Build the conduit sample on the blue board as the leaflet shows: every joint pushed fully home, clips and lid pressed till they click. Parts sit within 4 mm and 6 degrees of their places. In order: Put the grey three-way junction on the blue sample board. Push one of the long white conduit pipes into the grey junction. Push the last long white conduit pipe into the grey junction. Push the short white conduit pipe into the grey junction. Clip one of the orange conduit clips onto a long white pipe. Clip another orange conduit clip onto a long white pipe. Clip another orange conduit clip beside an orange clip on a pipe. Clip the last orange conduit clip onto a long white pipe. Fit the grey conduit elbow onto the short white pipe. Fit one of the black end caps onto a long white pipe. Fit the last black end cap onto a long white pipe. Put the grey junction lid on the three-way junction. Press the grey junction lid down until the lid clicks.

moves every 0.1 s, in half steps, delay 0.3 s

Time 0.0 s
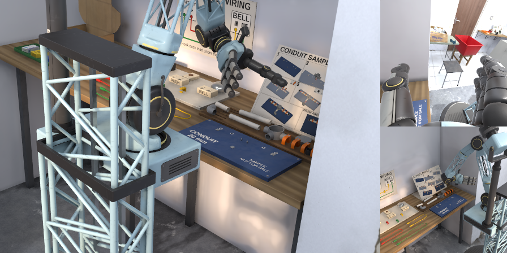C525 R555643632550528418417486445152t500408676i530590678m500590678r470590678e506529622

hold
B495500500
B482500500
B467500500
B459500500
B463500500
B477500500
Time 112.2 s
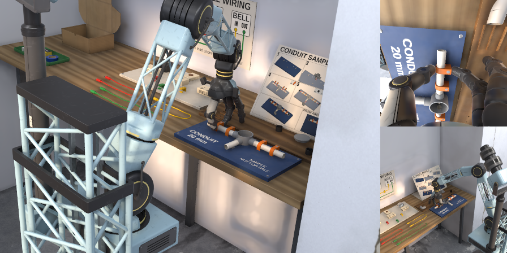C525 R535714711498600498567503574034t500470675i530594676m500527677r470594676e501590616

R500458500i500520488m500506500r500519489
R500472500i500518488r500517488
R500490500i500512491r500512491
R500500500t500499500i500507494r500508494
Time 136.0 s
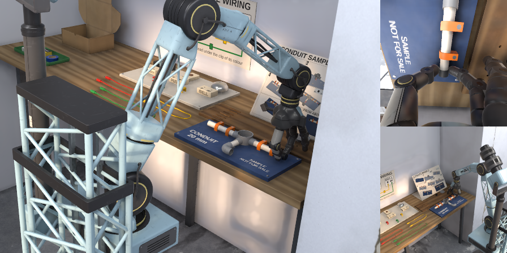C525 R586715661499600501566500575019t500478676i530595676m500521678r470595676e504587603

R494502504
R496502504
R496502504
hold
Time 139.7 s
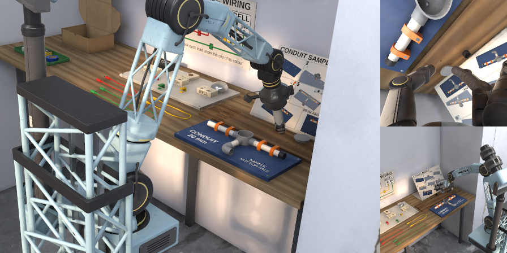C525 R587701692531591527498472596037t500469676i530625657m500529678r470622659e493583599

R505506558484466488500
R507506556484466488500
R505508554484468488500
R503516548488474490500
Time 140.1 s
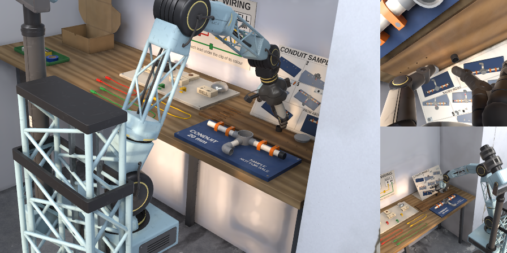C525 R588702704533591526471483594037t500469676i530625657m500529678r470622659e498586605

R503516534492482494500
R502510514496490496500
hold
hold
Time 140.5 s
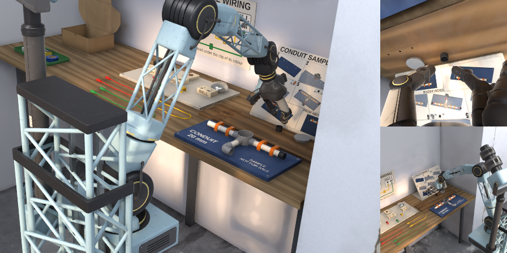C525 R589705715534591524451496587037t500469676i530625657m500529678r470622659e503590613

hold
R500516498
R500532498500502500500
R502540500
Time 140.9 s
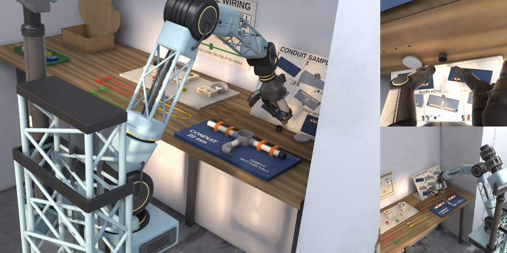C525 R589706716535591524448497585037t500469676i530625657m500529678r470622659e504591614

R500536500
R500526498
R500518500
R500510500
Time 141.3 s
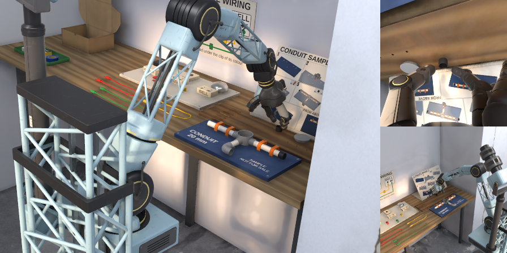C525 R589712716535591524449497586037t500469676i530625657m500529678r470622659e505592616

hold
hold
hold
Rt500504500m500496500r500503498
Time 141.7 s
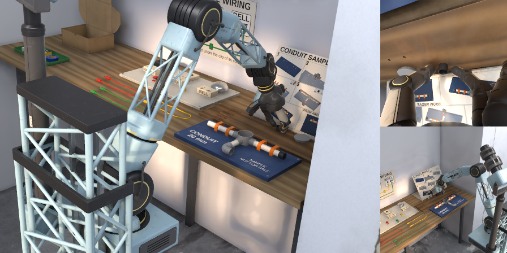C525 R589715716535591524449497586037t500469676i530625657m500529678r470622659e506593618

Rt500505500m500495500
Rt500505500m500495500
Rt500505500m500495500
Rt500505500m500495500
Rt500505500m500495500
